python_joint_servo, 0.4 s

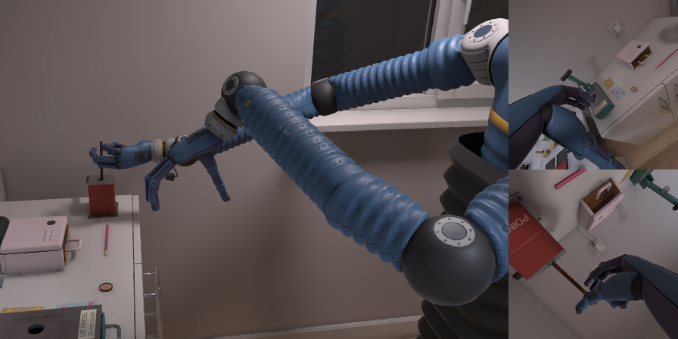R joints 51 51 -63 78 -38 -30 15, 969 -551 993, 74 -68 2, 68 73 -6, 33, tips 14 18 145, 23 65 142, 6 65 142, -9 31 69. L joints 74 24 -72 99 42 -90 67, 775 -25 1084, 0 0 -100, -100 0 0, 116, tips 15 27 139, 23 -111 142, 6 -111 142, -11 -111 137. Torso joints 483. Camera 872 990 1579, -20 -90 -39, -98 20 3
right.servo_j([0.890, 0.887, -1.107, 1.356, -0.658, -0.525, 0.254])
right.gripper.move(0.033)
right.move_thumb(0.014, 0.018, 0.145)
right.move_index(0.023, 0.065, 0.142)
right.move_middle(0.006, 0.065, 0.142)
right.move_ring(-0.009, 0.031, 0.069)
left.servo_j([1.289, 0.413, -1.249, 1.724, 0.732, -1.568, 1.169])
left.gripper.move(0.116)
left.move_thumb(0.015, 0.027, 0.139)
left.move_index(0.023, -0.111, 0.142)
left.move_middle(0.006, -0.111, 0.142)
left.move_ring(-0.011, -0.111, 0.137)
torso.move(0.483)

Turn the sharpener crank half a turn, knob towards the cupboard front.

right.servo_j([0.947, 0.921, -1.127, 1.408, -0.521, -0.544, 0.161])
right.move_thumb(0.015, 0.017, 0.145)
right.move_middle(0.006, 0.066, 0.142)
right.move_ring(-0.009, 0.031, 0.071)
